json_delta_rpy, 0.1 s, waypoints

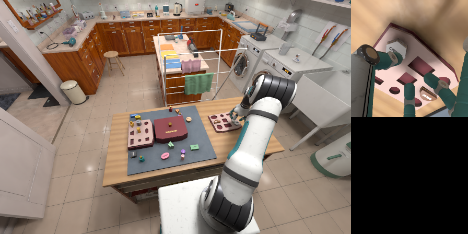R 548 -388 87, 4 0 -100, 18 98 1, 44, tips 0 -30 145, 112 -37 130, 18 25 146, -17 24 146, -108 -35 134. Base. Camera 19 169 840, 64 -12 -76, -19 -98 0

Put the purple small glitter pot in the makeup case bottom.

{"arm": {"position": {"x": -17.3, "y": 53.8, "z": 13.0}, "rotation": {"roll": 0.1, "pitch": 0.5, "yaw": -3.5}, "grip": 0.24, "thumb": {"thumb_x": 0.0, "thumb_y": 2.0, "thumb_z": 1.0}, "index": {"index_x": 1.5, "index_y": -0.6, "index_z": -1.4}, "middle": {"middle_x": -2.4, "middle_y": -2.9, "middle_z": 0.9}, "ring": {"ring_x": 1.7, "ring_y": -2.4, "ring_z": 1.0}, "little": {"little_x": -5.3, "little_y": -1.5, "little_z": -5.2}}, "base": {"forward": -0.1, "left": 0.3, "turn_left": 0.0}}
